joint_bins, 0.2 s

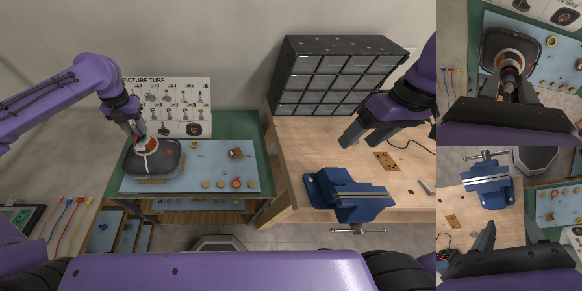R joints 155 83 58 122 -3 -151 102, 351 -348 1098, 0 0 -100, -3 100 0, 60. L joints 108 61 83 105 -39 -118 -93, 489 279 991, 0 0 -100, 7 -100 0, 42. Torso joints 695. Base. Camera 123 -1 1401, 58 -1 -81, -1 -100 0

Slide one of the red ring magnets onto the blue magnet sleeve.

128 128 128 128 128 128 128 162 127 127 127 127 127 129 123 86 128 128 128 128
